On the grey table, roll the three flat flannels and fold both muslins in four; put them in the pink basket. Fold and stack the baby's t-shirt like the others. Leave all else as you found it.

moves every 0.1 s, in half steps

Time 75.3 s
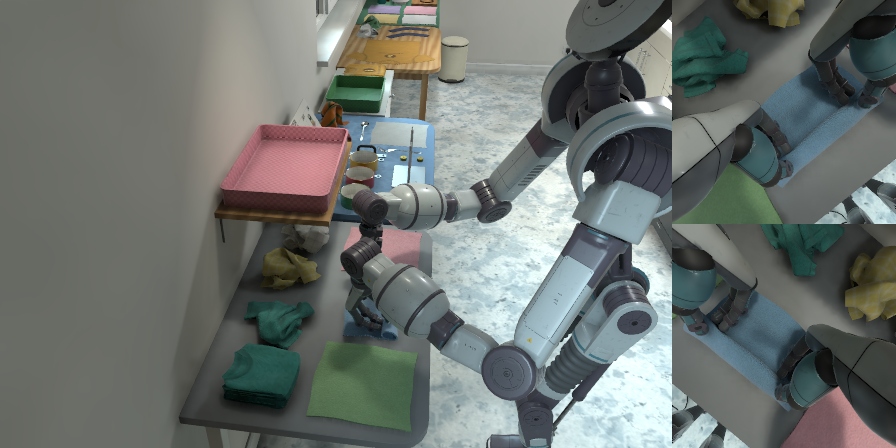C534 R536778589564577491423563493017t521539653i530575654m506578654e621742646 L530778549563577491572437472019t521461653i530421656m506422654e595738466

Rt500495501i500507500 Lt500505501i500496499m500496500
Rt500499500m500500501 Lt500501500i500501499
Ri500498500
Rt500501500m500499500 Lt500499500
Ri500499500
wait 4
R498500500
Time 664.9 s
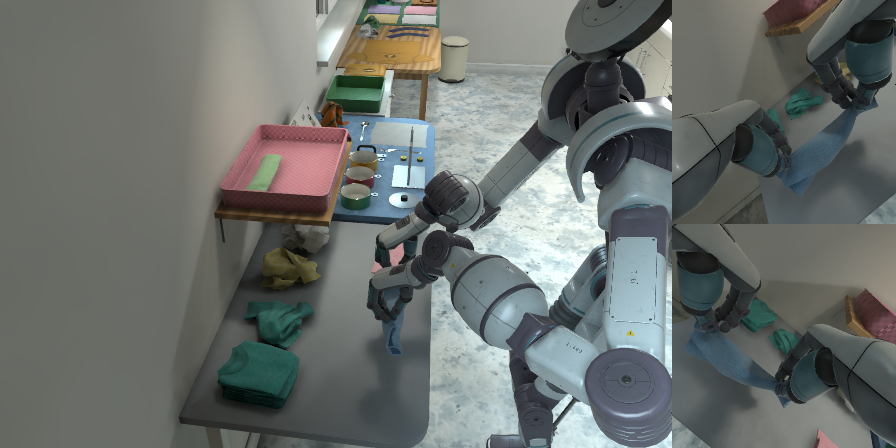C534 R537733545500600500400500497000t522547654i530567656m506564655e608740633 L532733507499600500595501469000t522448653i530429654m505436654e610674395

hold
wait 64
R470492504499500486500e454472507 L470492502497498486500
R450484507496500472500e419446516 L450486505496498472500
R474492504494500466500e423444523 L476494506496500464500
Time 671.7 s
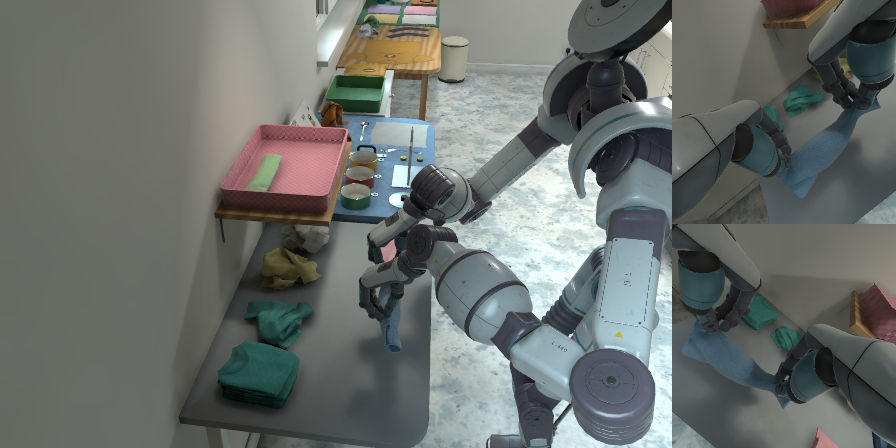C534 R532731546511599499401511496000t522546654i530567656m506564655e600735634 L526731508511599499595489469000t522448653i530429654m505436654e604678399

R516512499494500464500e456464525 L518512501496500464500
R506504502496500466500e457466515 L504504500494500468500
R468484504494502470500e437446514 L468486504496500470500
R480496501494502474500e448448528 L480498503496500474500t500493498
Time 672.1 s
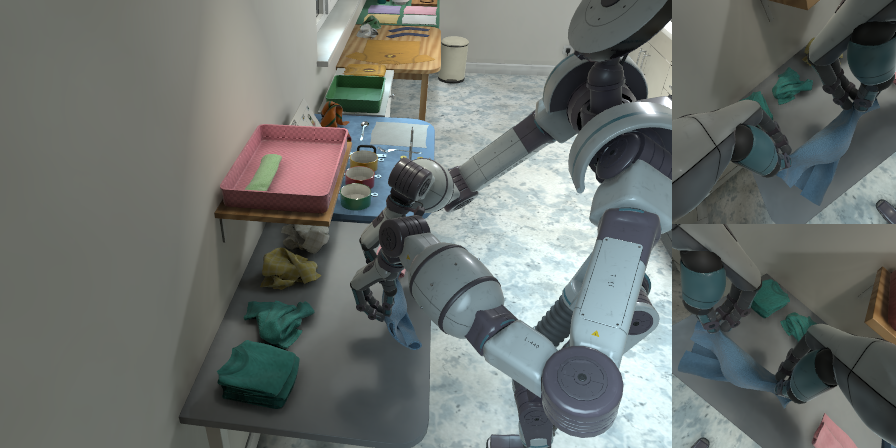C534 R532731546532595496405532496000t522546654i530566655m506563655e589726638 L526731508533594496590467470000t522448653i530429654m506436654e595682405

R516524499496500478500e475462540 L518524499496500478500
R522518498497500486500e481466539 L524520496497500488500
R502494500e472458532 L502496500500500496500
R490488503e477470520 L490490501t501494498
